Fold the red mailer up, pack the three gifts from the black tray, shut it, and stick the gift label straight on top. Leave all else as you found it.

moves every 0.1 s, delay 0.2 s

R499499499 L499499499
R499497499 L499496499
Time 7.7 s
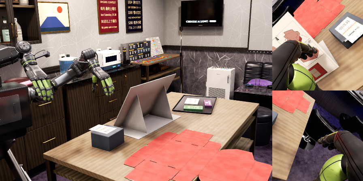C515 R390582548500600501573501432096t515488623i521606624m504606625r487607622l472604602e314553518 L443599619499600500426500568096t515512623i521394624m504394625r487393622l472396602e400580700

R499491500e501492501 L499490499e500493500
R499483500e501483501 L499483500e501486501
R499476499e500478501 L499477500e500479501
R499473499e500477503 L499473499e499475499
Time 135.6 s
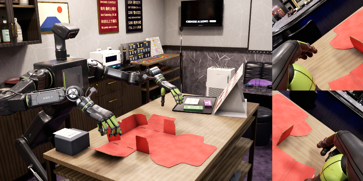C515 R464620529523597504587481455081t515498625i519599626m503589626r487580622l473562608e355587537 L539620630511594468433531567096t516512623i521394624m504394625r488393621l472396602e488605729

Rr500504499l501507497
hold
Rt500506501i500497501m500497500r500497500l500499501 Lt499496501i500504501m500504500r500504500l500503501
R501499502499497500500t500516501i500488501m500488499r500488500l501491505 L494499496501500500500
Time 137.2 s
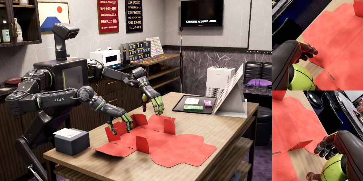C515 R477620535522597492597479511041t515520624i521575625m504575625r488576622l472577609e368587537 L509623604503599490440509579096t515508624i521398625m504398625r488397621l473401605e491603700

R513500509492483501500t500498500i500501500 L481526485504502501500
R514500510492483501500m500501500l500499500 L490533493
R514499510492483500500 L497535499
R513498509492484500500 L500530501
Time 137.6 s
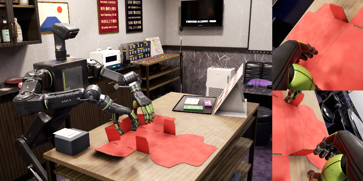C515 R483620538524596487591482537037t515521624i521573626m504574625r488575622l472577609e377588539 L497631594500600500443501582096t515508624i521398625m504398625r488397621l473402605e487604688

R513499509492484500500 L500524501500500500500
R512499508492484500500 L499518501
R511499508493484500500 L499514501
R510499507494487500500 L499512502e499503502
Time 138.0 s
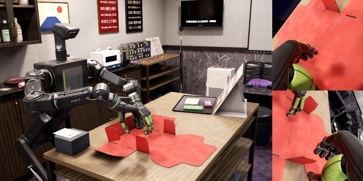C515 R489621541527594482579489560040t515520624i521574625m504574625r488575622l472577609e386588542 L496644593500600500443500582096t515508624i521398625m504398625r488397621l473402605e485611688

R508499506495491500500 L499516503
R505500503497495501500 L500517503t501500500
R502501501499498501500
Lm501498502
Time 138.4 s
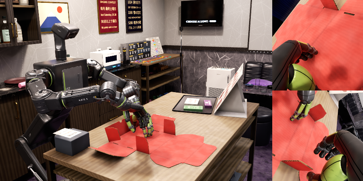C515 R494620544531593478566496575040t515519624i521574625m504574625r488575622l472577609e394588545 L496647593502600498443503582096t514509624i521398625m503399624r488397621l473402605e485612689

Lt501498501
R500499500 Lt501497501m501496502
Lm501496502
Lt501497501m501495503
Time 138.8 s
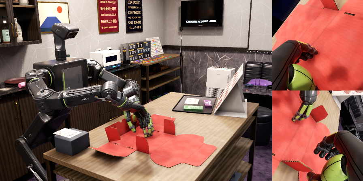C515 R494621544531593478564497577040t515519624i521574625m504574625r488575622l472577609e395588546 L496647592502600498443503582096t515511623i521398625m504400624r488397621l473402605e485612689

R502500499
Lt501496501m501495502
R501500499 Lm501494501
hold
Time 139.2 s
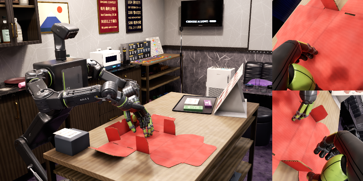C515 R494620544531593478564497576040t515519624i521574625m504574625r488575622l472577609e395588546 L496647593503600497443504582096t515509624i521398625m504400626r488397621l473402605e485612689

Lm501493501
R502504499t500501500i500499500r500497500l500498500
R504512498t500506500i500497500m500499500 Lt501496501
R507519498t500501500i500499500m499500500 Lm501493500
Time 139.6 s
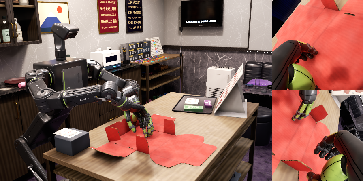C515 R494620544531593478564497576040t515520624i521574625m504574625r488575622l472577609e395588546 L496647593502600497443504582096t515509624i521398625m504399626r488397621l473402605e485612689

R508522497t500506500i500497500m500498500
R508522496t500501500i500499500m500499500 Lt501495501m501492500
R507522496t500506499i500497500m500498500e506507505
R506517498t500497500i500501500m500499500e505505504
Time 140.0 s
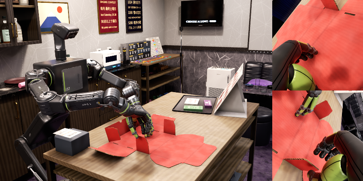C515 R497629542530593478564497576034t515524624i521572625m504573625r488572622l472575609e397591547 L496647593502600497443504582096t515509624i521398625m504399625r488397621l473401605e485612689

R503509498i500501500e502503502 Lm501492500
hold
Lm500491500
Rt500504500i500495500m500495500r500494500l500496500
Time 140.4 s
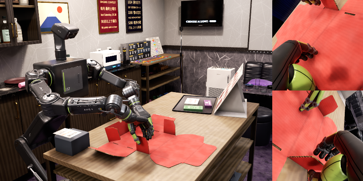C515 R498634541531593478564497576034t515523624i521572625m504572625r488572622l472575609e399593549 L496647593502600497443503582096t515509624i521398625m504399625r488397621l473401605e485612689

hold
Ri500495500r500494500l500495500 Lt502496501
Rt500503500i500495500m500495500r500494500l500495500
Rt500503500i500495500r500494500l500494500 Lm501491500
Rt500503500i500495500m500495500r500494500l501494500
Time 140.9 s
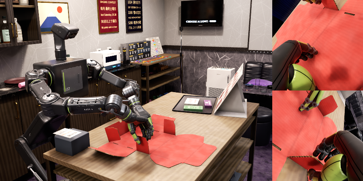C515 R498634541531593478564497576027t515526624i521567625m504567625r488566622l472571610e399593549 L496647593502600498443503582096t515509624i521398625m504398625r488397621l473401605e485612689

Rt500503500i500495500m500495500r500494500l501494500 Lm501490500
Rt500504500i500495500m500495500r500494500l500494500
Ri500495500m500495500r500494500l500494500
Rt500504500i500495500m500495500r500494500l500494500
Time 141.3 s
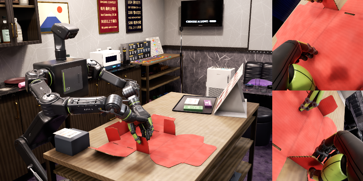C515 R498634541531593478564497576018t515529624i521561625m504562625r488559622l473564610e399593549 L496647593502600498443503582096t515509624i521398625m504398625r488397621l473401605e485612689

Rt500504500i500495500m500495500l500494500
Rt500504500i500494500m500495500l500495500
Rt499504500i500495500m500495500
Rt500501500i500498500m500499500r500497499l500496500 Lm500489499
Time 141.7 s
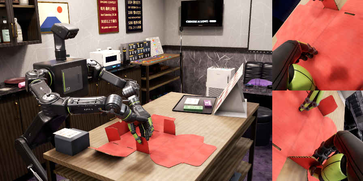C515 R498634541531593478564497576007t516533624i521555626m504556625r488552622l472556610e399593549 L496647593502600498443503582096t515509624i521398625m504398625r488397621l472401605e485612689

Rt500506498i500497498m500500499r500498499
Rt501511496i500495497m500499498r500497499
Rt501514495i499494497m500498498
Rt501512496i499495498 Lt502495501m500496501
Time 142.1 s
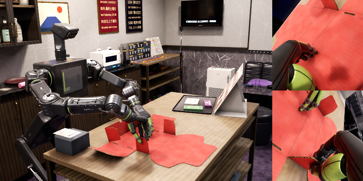C515 R498634541531593478564497576002t515535624i521551625m504553625r487551622l472551610e399593549 L496647593502600498443503582096t515509624i521398625m504394625r488397621l472401605e485612689

Rt501512496i499494498m500498500r501496498l501499500
Lm500498501
hold
Lm500499501
Rm501498499 L499517503m500500501
R502501500 Lm500501501
Lm500502501
R502501500 Lm501502502
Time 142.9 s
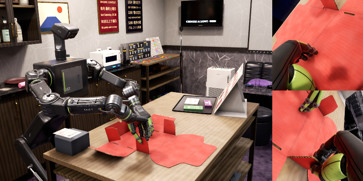C515 R498634541531593478564497576000t515537624i521550625m504551625r487551622l473550610e399593549 L496647593502600498443503582096t515510623i521398625m504393625r488397621l472400605e485612689

Lm501503502
Lm501504502
R501501500 Lt503495501m501505502
R498498504 Lm501506502
R493495508
R489494510i500495498 Lm500507502
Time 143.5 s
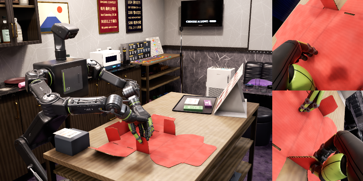C515 R498634542531593478564497576000t515536624i521550625m505551624r487551622l473550610e399593549 L496647593502600498443503582096t515510623i521398625m504394625r488397621l472400605e485612689

R487495511t502513496r500497499 Lt502494501m500507502
R485496511i500496498 Lm500508502
R484498511t504513496 Lm500509503
R484500511t505513496r501496498e483499492
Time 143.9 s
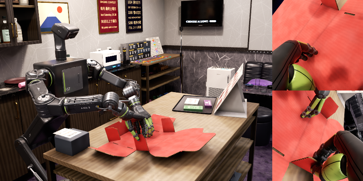C515 R495632546531592478564497576000t513536624i521549625m505551624r487552622l473550610e394593546 L496647592502600498443503582096t515511623i521398625m504394624r488397621l472400604e485612689

R484502512t506513496e483497492 Lm500510503
R484505512t507513496e483499493
R484507511r501497499e486505495 Lm500511502
R485509510501500501500e487506496
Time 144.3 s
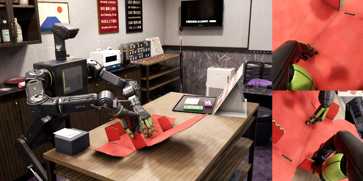C515 R489632550531592477564497576000t512536624i521550624m505551624r487551622l473550610e387593543 L496647593502600497444503582096t515510623i521398625m504394625r488397621l472400604e485612689

R486512509t507513496m500498499e487504496 Lm500512502
R486515508l500499499 Lm500513502
R486518508t508514496l502498499
R489519506i499497499 Lm500514502
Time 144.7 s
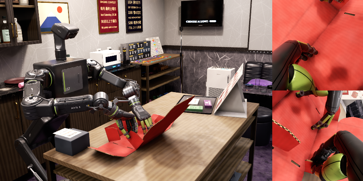C515 R483634554532592477564496577000t513536624i521549624m505551624r488551622l471551610e382594541 L496647593502600498444503582096t515510623i521398625m504394625r488397621l472399604e485612689

R491520505t508514495 Lm500515502
R493518503
R494517501i500495498 Lm500516502
R496513500t506512496l499498499 Lm500517502
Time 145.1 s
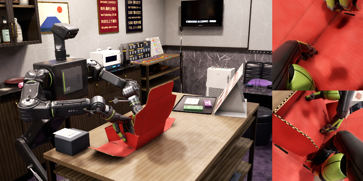C515 R480640557532592477564497577000t515537624i520550625m505551624r488551622l473551610e378596540 L496647593502600498444503583096t515510623i521398625m504394625r488397621l472399604e485612689

hold
Lm500518502
hold
L499516504t501494501m501519502
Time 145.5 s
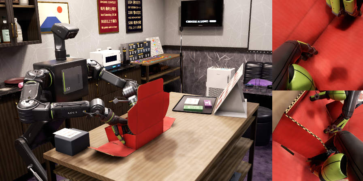C515 R479642558532592478564497577000t516537624i521550625m505551624r488551622l473551609e377597541 L496647592502600498444503583096t515510623i521398625m504394625r488397621l472399604e485612689

L499509504m501520502
L499499504
L499486504m500519501
L499474503t500501500m500510500
L500460503t499503500m499492499
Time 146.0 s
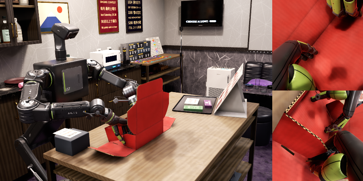C515 R479643558532592478564497577000t516537624i521550625m505551624r488551622l473550609e377598540 L496646593501600499443501582086t516505624i521398625m505409627r488397621l472399604e485611689

L500454506500499500500t499504500m500485499
L503463516499493499500m500485499
L505479527499486499500e507491517
Rt503512496 L507490533498483498500
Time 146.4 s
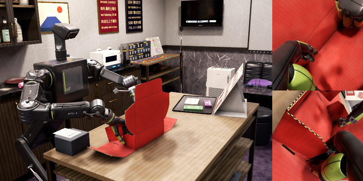C515 R479643557531592478564497577000t517537624i521551625m505551624r488550621l473550609e376597540 L496632594501600500443501582090t515508624i521398625m504406626r488397621l472399604e487605688

L507496532498483498500
L505500527499485498500
L503500520499489499500
L501500511499494499500
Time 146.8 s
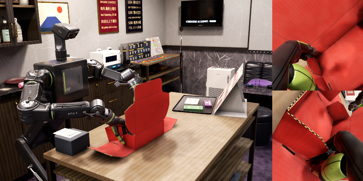C515 R479643557531592478564497577000t517537624i521551625m505551624r488550621l473550609e376598540 L500626607504600497425505566096t515509624i521398625m504398625r488397621l472399604e490604696

L500500504500498500500
hold
Rt502511496m500497498l500499500 L500499500
hold
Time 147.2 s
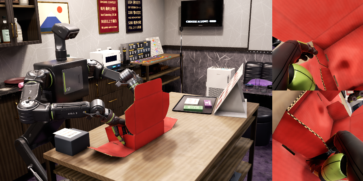C515 R479643557531592478564497577000t517537624i521551625m505551624r488550621l473550609e376598540 L501626612505600496419506558096t515509624i521398625m504398625r488397621l472399604e490605700

hold
L499499501i500499500
Lt500506498i500492497m500496498r500499500
Lt499515493i500483491m500487494r500492497l499495497
Lt499522488i500480488m500482491r500486493l499489493
Lt500521486i500482487m500476485r500477486l498481486
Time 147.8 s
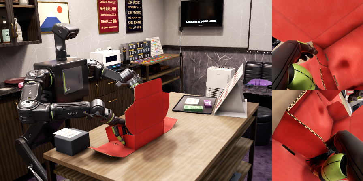C515 R479643557531592478564497577000t516537624i521551625m504551624r488550621l473550609e376598540 L501626612505600496419506558096t515510624i521396624m504397625r488397621l472399604e490605700

Lt499513489i500487489r500483489l498481484
Lt501506494
Lt501503496r500493495
Ll499496495
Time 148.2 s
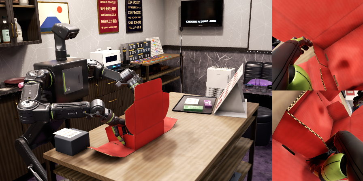C515 R479643557531592478564497577000t516537624i521551625m504551624r488550621l473550609e376598540 L501626612505600496419506558096t514534610i521374610m504373611r488376610l471383593e490605700

Rt501511496m500498499l501499499 L500502500
L501510499500502500500
L502516498500503500500
L502516499500502500500
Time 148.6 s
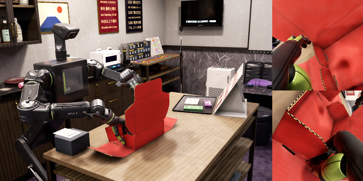C515 R479643557531592478564497577000t516537624i521551625m504551624r488550621l473550609e376598540 L501627612505600496419506558096t515537606i521370607m504370608r487369605l470377586e490605700

Rl501500500 L500513500500501500500l500498498
L499510501
L500507501
Rl499500500 L500503500
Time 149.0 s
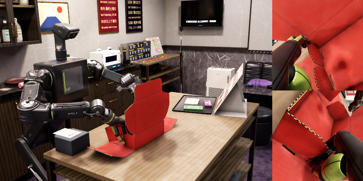C515 R479643557531592478564497577000t516537623i521551625m504551624r488550621l474550609e376598540 L502633611505600496421506561096t515537606i521370607m504370608r487369605l469376585e489608701

hold
hold
L499502501
L500504501
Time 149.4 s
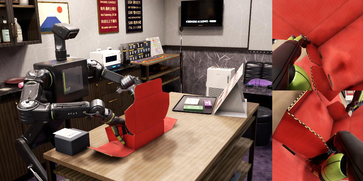C515 R479643557531592478564497577000t516537623i521551625m504551624r488550621l473550609e376598540 L502635611505600496421506561096t515537606i521370607m504370608r487369605l469375583e489609701

L500504501
Lt500499501
Lm500501501
hold
Rt501508497i500495498r500499499 Li500506505m500507506r500507506l501504505
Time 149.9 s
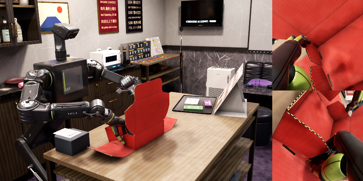C515 R479643557531592478564497577000t516537623i521551625m504551624r488550621l473550609e377598540 L502636611506600496421507561096t515537606i521370607m504369607r487369605l469375583e488610702

Rt500503500i500498500m500499500r500499500 Li500512510m500513511r500513510l502510510
R499501500t500499500i500501500m500501500r500501500l500501500 Lr500513510l502509510
L500504501501500501500i500512509m500514510r500513509l502510509
Rm500501500r500501500l500501500 Li500512508m500516510r500513508l501509508
Li500512507m500517510r500513506l500511508
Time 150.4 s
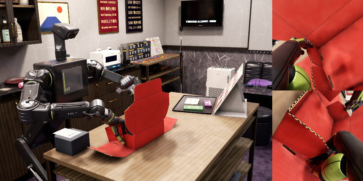C515 R478643557531593478564497577001t516536624i521552625m504552624r488551622l473551609e377598541 L502635611507600495421509561096t515536606i521381616m504372613r488381615l471384593e488610702

Li500512506m501518510r500506503l500510507
Li500506503m501520510r500505501l500506504
Li500504502m501522509
Lm501520506
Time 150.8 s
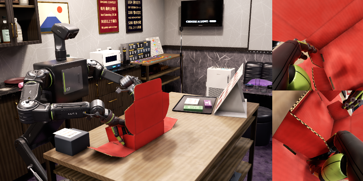C515 R478644557531593478564497576002t516536624i521553625m504553624r488552622l473552609e377598541 L502634610509599493421511561096t515536606i521396625m503374618r488394622l472397603e488609702

Lt500496503i500504501m501512502
Lt500495504i500504501m501512502
Rt501498500i500503500m500503500r500502500l500503500 Lt500494504m500513503l500501500
Rt501497500 Lt500494504i500503501m500514505
Rm500502500r500502500
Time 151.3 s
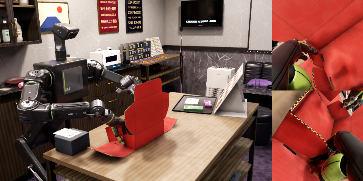C515 R478644557531593478564497576002t516536624i521553625m504553624r488552622l473552609e377598541 L502634610509599494421511561096t515536607i521400626m504374616r488396622l472397603e488609702

Rt499501500i500505500m500503500r500507500l500506500 Lt500497502i500501500
R500498501t499499501i500507500m500506501r500509500l500507500
Rt499498501m500506501l500507500
Rl499506500
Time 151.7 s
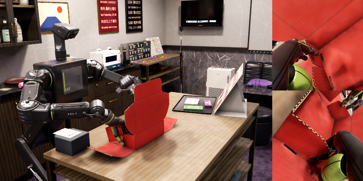C515 R478644557531593478564497576007t516533624i521556625m504556624r488555622l473555609e376598540 L502634610508600494421510561096t515534608i521403627m503374616r488396622l472398603e489609702

Rm500502500
R500498501t500495500i500505500m500506500r500505500l499507500
R500497501t500483500i500517500m500517500r500517500l500517500 L499508502
R499493501t500478500i500521501m500516501l500518501
